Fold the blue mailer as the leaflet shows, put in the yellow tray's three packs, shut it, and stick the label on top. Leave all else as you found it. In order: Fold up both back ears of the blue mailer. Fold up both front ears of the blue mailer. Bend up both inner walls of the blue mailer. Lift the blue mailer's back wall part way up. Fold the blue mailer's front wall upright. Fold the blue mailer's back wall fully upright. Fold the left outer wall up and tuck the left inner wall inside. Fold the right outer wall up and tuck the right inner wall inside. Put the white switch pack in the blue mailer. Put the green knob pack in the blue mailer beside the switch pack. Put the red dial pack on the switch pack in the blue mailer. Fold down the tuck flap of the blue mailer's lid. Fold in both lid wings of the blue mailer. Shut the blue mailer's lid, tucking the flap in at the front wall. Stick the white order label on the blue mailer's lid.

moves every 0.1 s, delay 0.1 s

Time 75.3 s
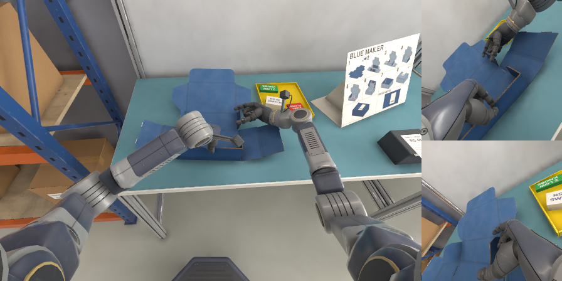C552 R526633386406533497503517598057t515498624i515596626m507544574r490540566l479539560e577616282 L500634345499600496473495404000t516458623i517447625m506455563r490457556l478458551e426610292 E500552

R500495485502500501500
R499493484503500502500
R499493484504500503500
R500495483505500503500i499498500
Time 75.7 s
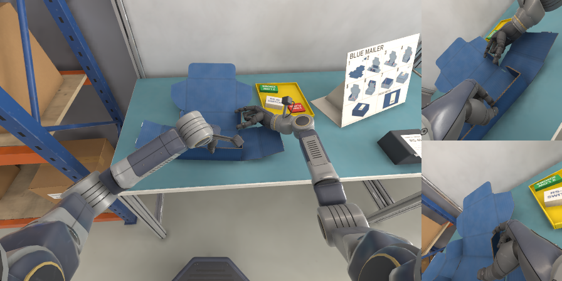C552 R526631379405531499503513599058t515498624i516598625m507544574r490540566l479539560e577621275 L500634345499600496473495404000t516459624i517447625m506455563r490457556l478458551e425610292 E500552

R499497483506500503500i499497500
R499498483506500503500
R499499483506500503500
R500501482505500504500i499497501
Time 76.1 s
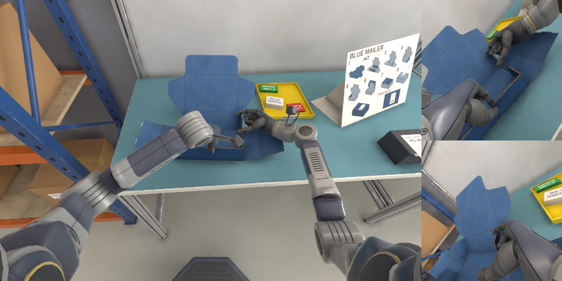C552 R526630372404527502503504600058t515498624i516597625m507544574r490540566l479539560e573626267 L500634345499600495473495404000t516459624i517447625m506455563r490457556l478458551e426610292 E500552

R499502482503500504500
R499503484502500503500i498496501
R500505486500499503500
R500507489
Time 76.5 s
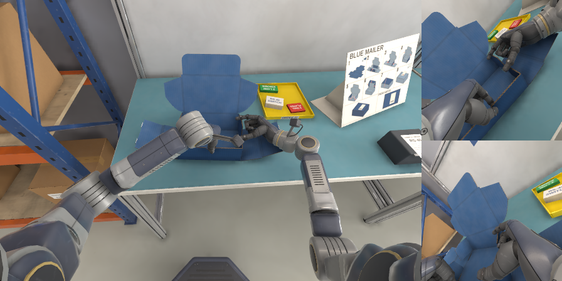C552 R526631365403522503503499600058t515498624i515597625m507544574r490540566l479539560e570629260 L500634345499600496473495404000t516459624i517447625m506455563r490457556l478458551e426610292 E500552

R500509492499500501500
R500511496
R499513498498500500500
R499513499t496498500
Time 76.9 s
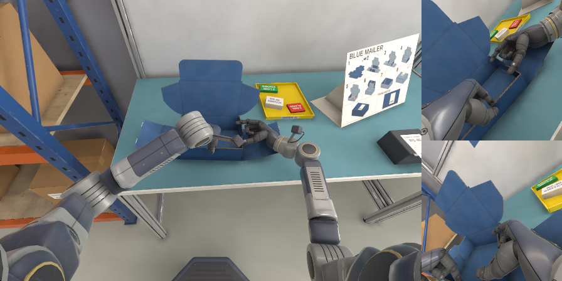C552 R526633363402520503503499600055t519499625i517594626m507544574r490540566l479539560e568630258 L500634345499600496473495404000t516459624i517447625m506455563r490457556l478458551e426610293 E500552

R499513499497500500500t493498500i495501499 Lt500476489i505527486
Rt491497499i495502498 Lt500491497i502510496
Rt489497499i495504498 Lt500501500i500499500
Rt487496498i494506498 Lt500502500i500498500
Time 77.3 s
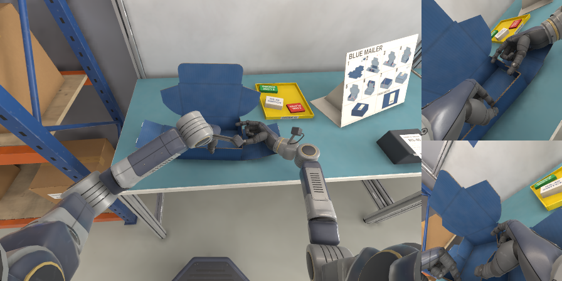C552 R526633363402520503503499600052t522500625i518591626m507544574r490540566l479539560e568630259 L500634345499600496473495404000t516460624i517447625m506455563r490457556l478458551e426610293 E500552

Rt486496498 Lt500502500i500497500
Rt484497498i493506498 Lt500503500i499496500
Rt484497498i493506498 L499500501t499512500i498487500m500501505r500500503l500502504
Rt482498498i492506498 Lt499516500i499487500m500501504r500501504l500501503
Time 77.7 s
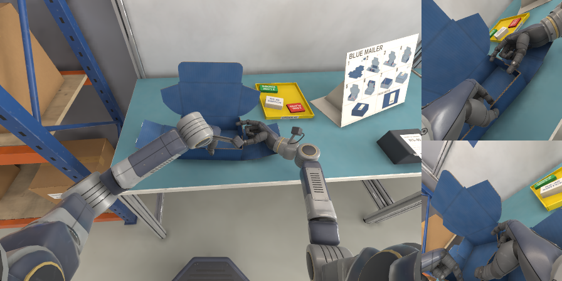C552 R526633363402520503503500600056t521498624i518594626m507544574r490540566l479539560e568630258 L500635345499600495473495404000t516464624i516443625m506455563r490457556l478458551e426610293 E500552

Rt482498498 Lt499511500m500501508r500502507l501502506
Rt481498498i491505498 Lt500504500i500496500m500500504l500500503
Rt480498498i490504498 Lm500499504r500500503l500500503
Rt480499498i490503498 Lt500499500m500500502r500500502l500500502
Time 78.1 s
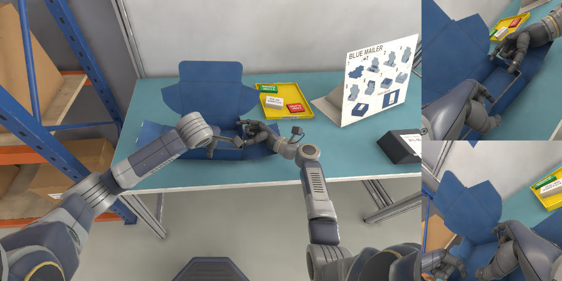C552 R526633363402520503503500600058t519497624i517597625m507544574r490540566l479539560e568630259 L500635345499600495473495404018t515476624i515431625m506456570r490459563l478460557e426610293 E500552

Rt480499497i490502498 Lm500500502r500500502
Rt487500499i494500499 Lm500500502
Rt494505501i498494501m500500499r500500499l500500499 L500499501m500500502r500501501l501500501
Rt497510501i500489501m500500497r500500497l500500497 L500494500m500500502r500501501
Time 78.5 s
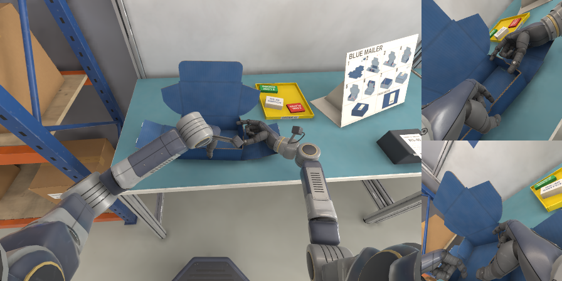C552 R526632363402520503503500600057t518498625i516596626m507544574r490540566l479539560e568630259 L500635345499600495473495404017t515476624i515430625m506456573r490459565l478460558e426610293 E500552

Rl501500497 L500487500
Rt494507500i497495500m500500497r500500497 L496477499499500499500l500501501e497489509
Rt493502500i496501500m500500497r500500497l501501498 L489471499499501498500t500505500i500496500
Rt493499499i496504499m500500497l500500498 L476473503499501496500t500513500i500487500
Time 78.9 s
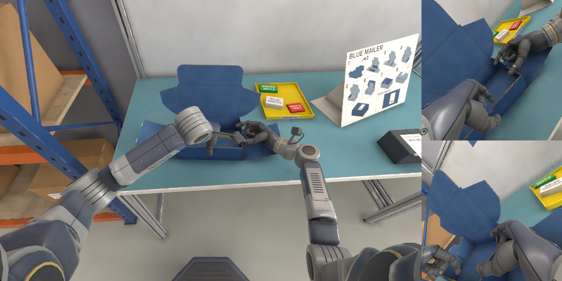C552 R526634363402520503503500600044t523506626i519585627m507544571r490540563l479539557e568630258 L498627344500600495472495404017t515476624i515430625m506456574r490460566l479461560e424607295 E500552

Rt492497499i496505499m500500497r500500497l500500498 L463480506499501494500t500514500i500486500
Rt492497499i496506499r500501498l500501498 L453486509499501493500
Rt492496500i496507499r500501500l500501500 L449489510498501492500e470505476
Rm500500502r500501502l500500501 L448489510498501492500e473503476
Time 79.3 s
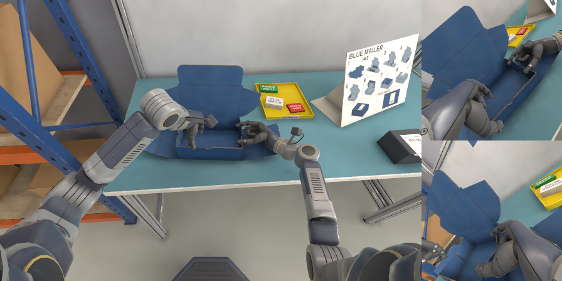C552 R526634363402520503503500600047t523504625i519587627m507544567r490541560l479540554e568630258 L481619347509599493471496405038t515489624i515416625m506456574r490460566l479461560e412608287 E500552

Rt492497500i496506499l500499502 L448489511499501492500e478502477
Rm500500503r500500502l501499502 L448490511498501491500e481501480
Rt492498499m500500502r500499502l501499502 L448490511498502491500e483499484
Rm500500502 L450490511499502492500e485496489
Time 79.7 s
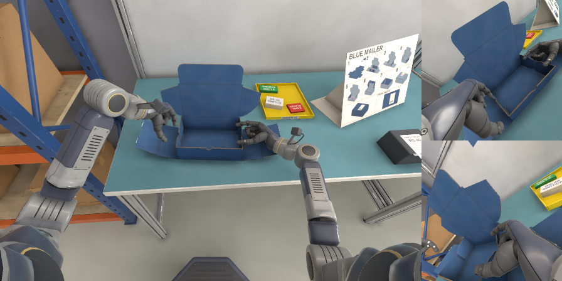C552 R526634363402520503503500600051t524501625i520590627m507544570r490541562l479539556e568630258 L458614352522597490468498405039t515490624i515416625m506456574r490460566l479461560e404609278 E500552

Ri495504499r500500502l500500501 L454491510499501493500e488494492
Rt491498500m500500502l500500501 L466494507499500495500e491494496
L479496504499500497500
Rl500500501 L491498502
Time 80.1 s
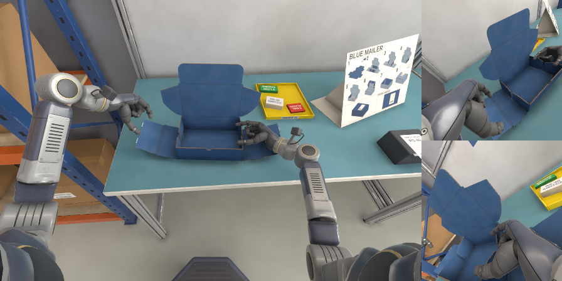C552 R526633363402520503503500600053t524500625i520591627m507544572r490541564l479539558e568630258 L441611355532594489467500406039t515490624i515416625m506456574r490460566l479461560e400607276 E500552

hold
Rt492502500i496501499m500500499
Rt492504500i496498499m500500498r500500498l500501498
Rt492505500m500500497r500500497
